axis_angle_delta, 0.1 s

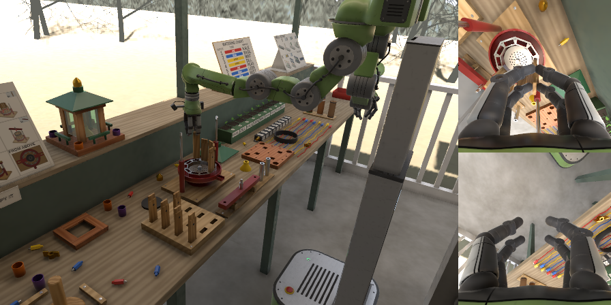R 112 -584 202, 0 0 -100, 72 69 0, 35, tips 18 -26 147, 18 26 147, -18 26 147, -18 -26 147. L 653 240 229, 0 0 -100, 81 -59 0, 0, tips 18 7 146, 18 -6 146, -18 -10 147, -18 10 147. Base. Camera -179 1259 785, 48 -76 -44, -83 -55 5

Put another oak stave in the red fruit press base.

right position: 0.0 0.0 0.0; rotation: -0.96 -0.27 0.02 0.1; gripper: 3.6; thumb: 0.0 -0.1 0.0; index: 0.0 0.0 0.0; middle: 0.0 0.0 0.0; ring: 0.0 -0.1 0.0
left position: 0.1 0.1 -0.5; rotation: -0.30 -0.58 0.76 0.7; thumb: 0.0 -0.1 -0.1; index: 0.0 0.3 -0.1; middle: 0.0 0.5 -0.2; ring: 0.0 -0.5 -0.2
base: 0.0 0.0 0.0
